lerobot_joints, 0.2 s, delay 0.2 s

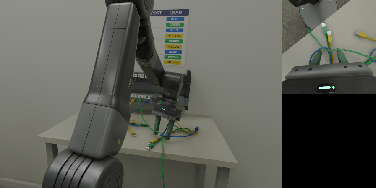R joints -8 32 90 6 71 -163, 472 15 826, -24 7 -97, 20 98 2, 50. Torso joints 312. Base. Camera -145 -244 1144, 84 50 -22, 51 -86 3
{"j1.pos": -8.0, "j2.pos": 32.2, "j3.pos": 90.2, "j4.pos": 6.1, "j5.pos": 71.0, "j6.pos": -163.1, "grip.pos": 45, "t1.pos": 312.5, "forward.pos": 0.0, "left.pos": 0.0, "turn_left.pos": 0.0}

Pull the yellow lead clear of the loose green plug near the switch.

{"j1.pos": -8.0, "j2.pos": 32.2, "j3.pos": 90.2, "j4.pos": 6.1, "j5.pos": 71.0, "j6.pos": -163.1, "grip.pos": 45, "t1.pos": 312.5, "forward.pos": 0.0, "left.pos": 0.0, "turn_left.pos": 0.0}
